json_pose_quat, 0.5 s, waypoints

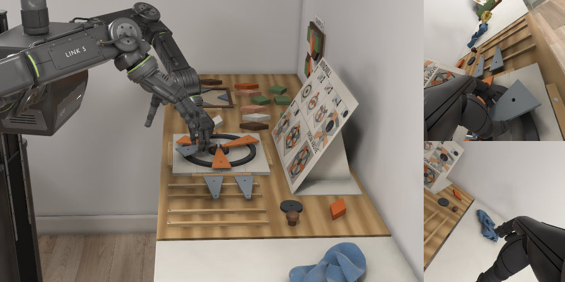R 451 -278 321, 0 0 -100, 100 0 0, 81, tips 13 -10 103, 18 89 104, 3 90 105, -11 90 102, -24 88 86. L 420 217 47, 0 0 -100, -67 75 0, 30, tips 12 -17 105, 20 -60 106, 5 -58 105, -8 -35 47, -18 -35 43. Base. Camera 693 -1381 787, -13 90 -41, 99 15 1
{"right": {"position": [0.451, -0.278, 0.321], "rotation": [0.000, -0.707, -0.707, -0.001], "gripper": 0.081, "thumb": [0.013, -0.010, 0.103], "index": [0.018, 0.089, 0.104], "middle": [0.003, 0.090, 0.105], "ring": [-0.011, 0.090, 0.102], "little": [-0.024, 0.088, 0.086]}, "left": {"position": [0.420, 0.217, 0.047], "rotation": [0.001, 0.356, -0.934, 0.000], "gripper": 0.030, "thumb": [0.012, -0.017, 0.105], "index": [0.020, -0.060, 0.106], "middle": [0.005, -0.058, 0.105], "ring": [-0.008, -0.035, 0.047], "little": [-0.018, -0.035, 0.043]}, "base": [0.000, 0.000, 0.000]}

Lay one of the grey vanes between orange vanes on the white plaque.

{"left": {"position": [0.422, 0.216, 0.037], "rotation": [0.007, 0.359, -0.933, 0.006], "gripper": 0.015, "thumb": [0.013, -0.032, 0.102], "index": [0.019, -0.051, 0.104], "middle": [0.005, -0.052, 0.103], "little": [-0.018, -0.034, 0.043]}}
